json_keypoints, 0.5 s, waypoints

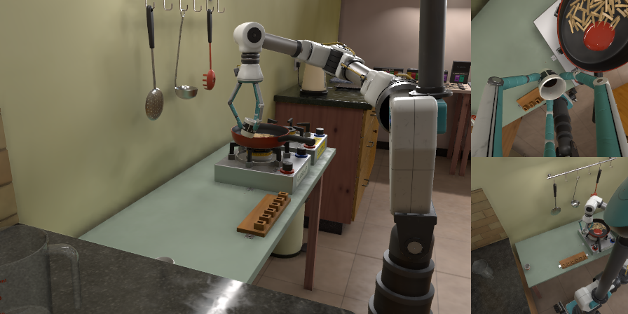R 515 -288 1021, -3 3 -100, -94 -35 1, 45, tips 0 -28 199, 25 15 199, -25 15 199. Camera 142 1017 1357, 29 -90 -31, -95 -31 1
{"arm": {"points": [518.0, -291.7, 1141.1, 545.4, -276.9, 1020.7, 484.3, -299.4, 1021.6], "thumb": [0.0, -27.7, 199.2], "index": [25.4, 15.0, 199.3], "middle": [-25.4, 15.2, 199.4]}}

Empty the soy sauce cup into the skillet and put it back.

{"arm": {"points": [501.9, -416.4, 1115.5, 552.5, -389.4, 1007.2, 510.3, -412.4, 993.3], "thumb": [0.0, -16.8, 196.4], "index": [10.6, 7.8, 195.3], "middle": [-10.8, 7.7, 195.4]}}
